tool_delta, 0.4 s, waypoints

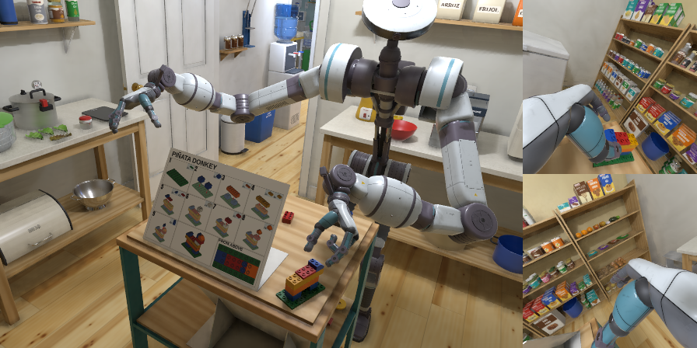R -412 482 1278, 27 59 -76, -94 0 -33, 119, tips 21 -14 152, 30 130 154, 6 130 155. L 195 651 825, -63 57 -53, -65 -1 76, 32, tips 22 -22 154, 21 -95 155, 9 -54 86. Base. Camera 1628, 3 45 89, 100 -6 0

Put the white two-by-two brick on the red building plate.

R499500500500500500500t500500500i500500500m500500500 L503500494501500501502t499501500i500499500m500500506 B499499500
